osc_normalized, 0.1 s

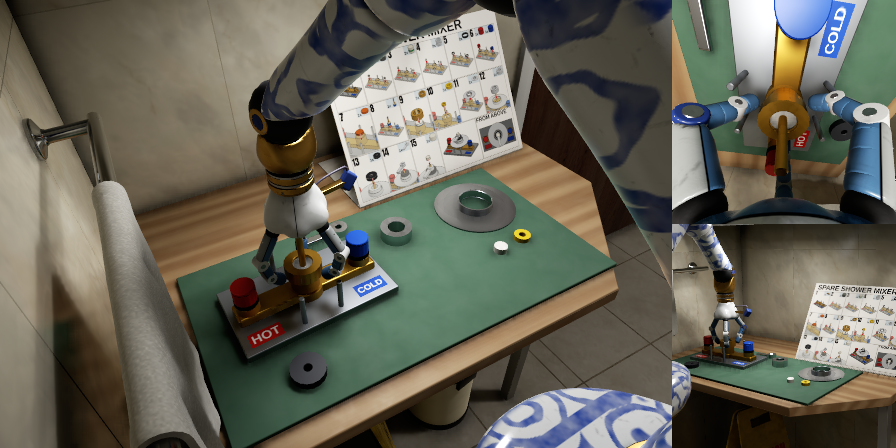R 555 126 74, 1 0 -100, -92 38 -1, 61, tips 0 -39 142, 33 19 141, -33 19 141. Camera 76 300 566, 69 -34 -64, -48 -87 -6

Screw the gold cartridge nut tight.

[0.000, -0.001, -0.005, -0.001, -0.004, 0.045, 0.48, 0.000, 0.007, 0.023, 0.023, 0.010, 0.046, -0.023, 0.010, 0.046]
